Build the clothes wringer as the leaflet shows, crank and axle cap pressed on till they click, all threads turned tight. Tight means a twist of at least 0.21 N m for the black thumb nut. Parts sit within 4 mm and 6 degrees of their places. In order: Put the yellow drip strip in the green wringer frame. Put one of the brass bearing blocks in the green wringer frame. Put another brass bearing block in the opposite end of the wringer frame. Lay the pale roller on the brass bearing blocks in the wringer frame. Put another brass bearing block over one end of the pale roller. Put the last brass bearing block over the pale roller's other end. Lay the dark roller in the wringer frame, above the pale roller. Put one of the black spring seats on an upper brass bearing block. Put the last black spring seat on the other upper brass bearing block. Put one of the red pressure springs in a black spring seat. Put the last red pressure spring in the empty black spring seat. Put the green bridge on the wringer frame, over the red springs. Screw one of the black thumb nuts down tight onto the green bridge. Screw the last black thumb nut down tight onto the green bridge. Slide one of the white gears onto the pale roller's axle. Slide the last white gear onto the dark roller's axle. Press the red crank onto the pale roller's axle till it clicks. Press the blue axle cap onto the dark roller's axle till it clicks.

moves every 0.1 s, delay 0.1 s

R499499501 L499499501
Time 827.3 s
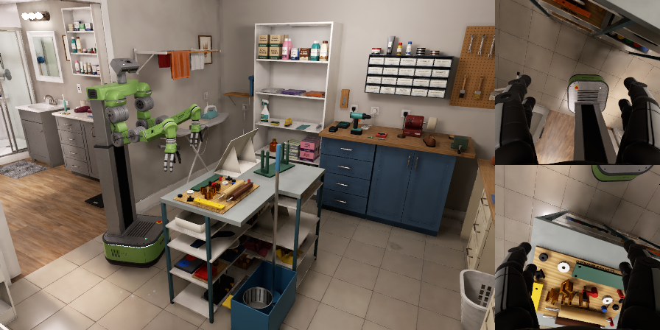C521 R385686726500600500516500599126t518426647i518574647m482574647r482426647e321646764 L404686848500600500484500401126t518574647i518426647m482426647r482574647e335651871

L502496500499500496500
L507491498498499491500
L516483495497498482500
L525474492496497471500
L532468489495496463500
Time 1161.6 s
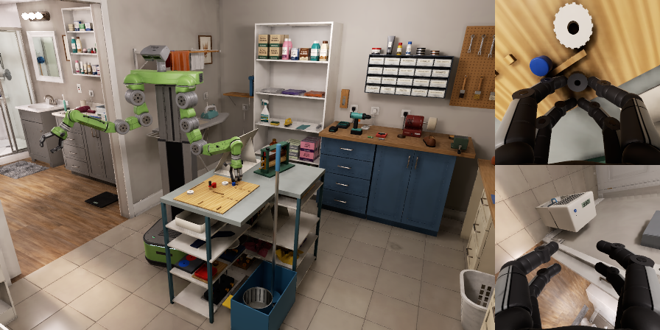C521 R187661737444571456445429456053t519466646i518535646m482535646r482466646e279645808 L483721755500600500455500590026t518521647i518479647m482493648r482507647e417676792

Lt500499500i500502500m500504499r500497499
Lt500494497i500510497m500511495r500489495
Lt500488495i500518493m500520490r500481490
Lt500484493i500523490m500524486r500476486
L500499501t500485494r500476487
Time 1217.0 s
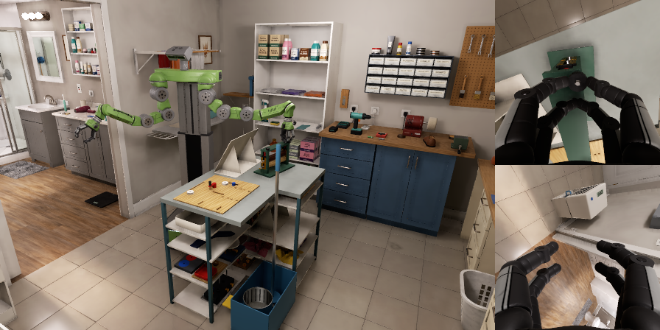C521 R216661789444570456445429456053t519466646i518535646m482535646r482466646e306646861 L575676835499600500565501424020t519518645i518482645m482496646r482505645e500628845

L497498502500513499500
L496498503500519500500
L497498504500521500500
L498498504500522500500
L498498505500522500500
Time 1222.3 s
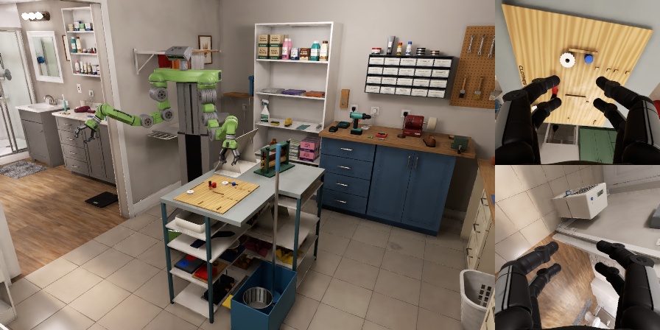C521 R215661789444571456445429456053t519466646i518535646m482535646r482466646e307646861 L469686740494598484593500463050t519533646i518467647m482468646r482533646e446659814

L445516466497485501500
L445516466497485501500
L444516466497485501500
L444516467497485501500
L445517467497485501500
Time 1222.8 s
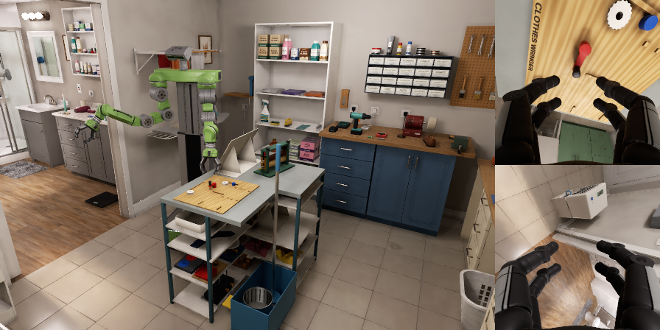C521 R215661789444571456445429456053t519466646i518535646m482535646r482466646e307646861 L437696720498598479600500492050t519533646i518467647m482468646r482533646e432663805

L446522468497485500500
L449526471497486500500
L459524477497489500500
L472518484497493501500
L486510492498496501500
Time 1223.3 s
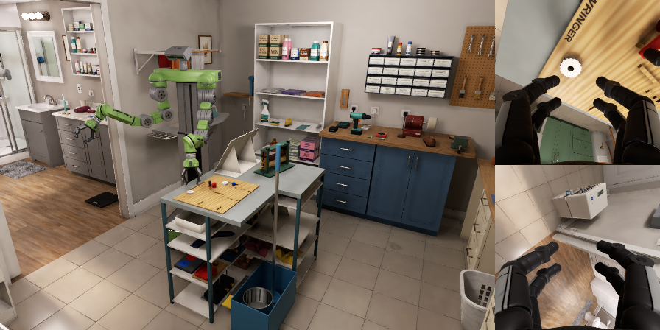C521 R215661789444571456445429456053t519466646i518535646m482535646r482466646e307646861 L415707706504597476599499512050t519533646i518467647m482468646r482533646e422659798

hold
hold
hold
hold
hold
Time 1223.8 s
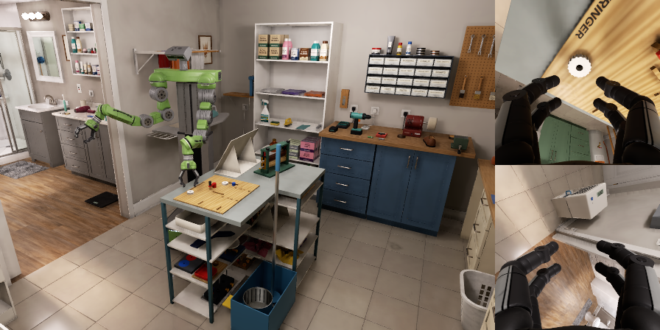C521 R215661789444571456445429456053t519466646i518535646m482535646r482466646e307646861 L413709705503597474599500515050t519533646i518467647m482468646r482533646e420658797

L502500500
hold
hold
L502499501
hold
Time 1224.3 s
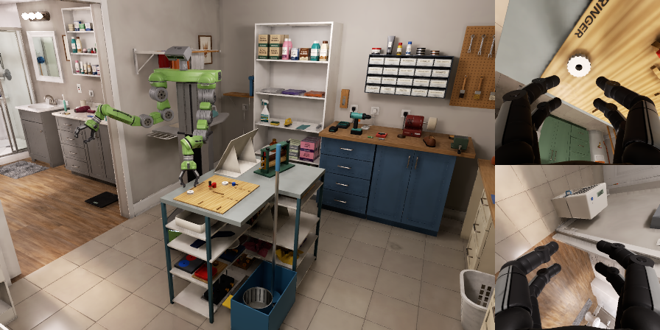C521 R215661789444571456445429456053t519466646i518535646m482535646r482466646e307646861 L413709705503597475599500515050t519533646i518467647m482468646r482533646e420658797

hold
L501503501
L501508500
L502516500
L502521500
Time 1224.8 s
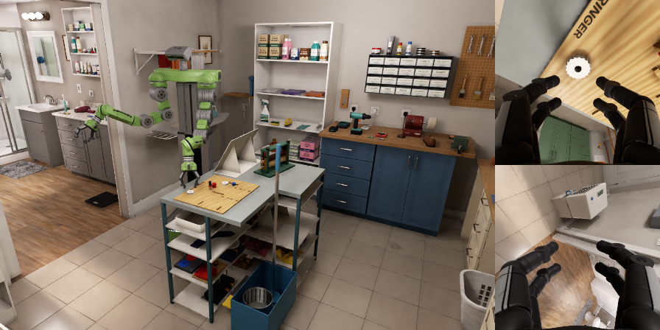C521 R215661789444571456445429456053t519466646i518535646m482535646r482466646e307646861 L414712704503597475599500515050t519533646i518467647m482468646r482533646e420658797

L502522501
L501518501
L501511501
L500505501
L500501501
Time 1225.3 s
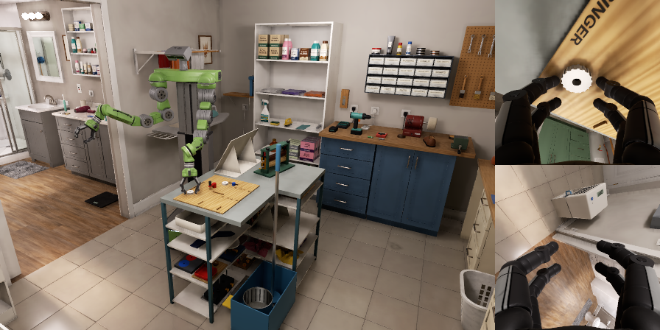C521 R215661789444571456445429456053t519466646i518535646m482535646r482466646e307646861 L414720704503597475599500515050t519533646i518467646m482468646r482533646e420659797

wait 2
L501501501500500499500t500498500i500502500m500502500r500498500
Lt500496500i500505500m500504500r500495500
hold
Lt500496500m500504500r500495500
Lt500496500i500504500m500504500r500495500
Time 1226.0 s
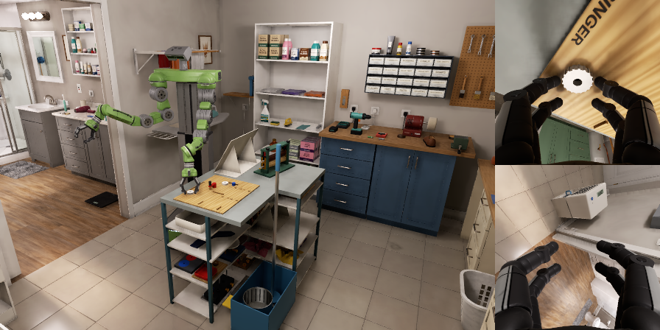C521 R215661789444571456445429456053t519466646i518535646m482535646r482466646e307646861 L414720704504597475599500515044t519530646i518469646m482471646r482529646e420659797

Li500504500m500504500r500495500
Lt500496500i500504500m500504500r500495500
Lt500496500i500504500m500504500r500495500
Li500504500m500504500r500495500
Lt500502500i500500501m500504500r500495500
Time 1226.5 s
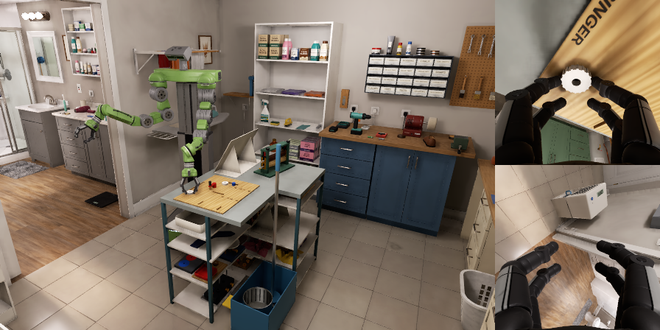C521 R215661789444571456445429456053t519466646i518535646m482535646r482466646e307646861 L414720704504597475599500515038t519525646i518470646m482477646r482522646e420659797

Lm500504500r500495500
Lm500504500r500495500
Lm500504500r500495500
Lm500504500r500495500
Lt500501500m500504500r500495500
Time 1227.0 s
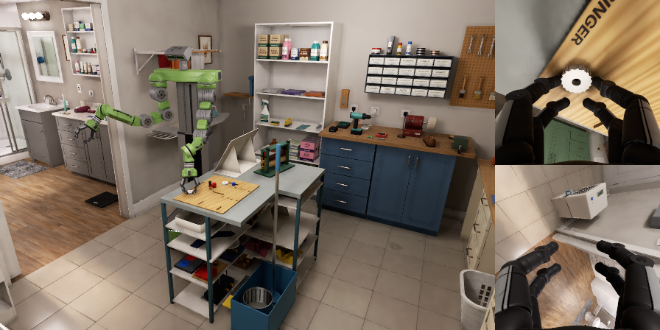C521 R215661789444571456445429456053t519466646i518535646m482535646r482466646e307646861 L414720704504597475599500515041t519527646i518470647m482482646r482515646e420659797

Lm500504500r500495500
Lm500504500r500495500
Lm500504500r500495500
Lm500504500r500495500
Lm500504500r500496500
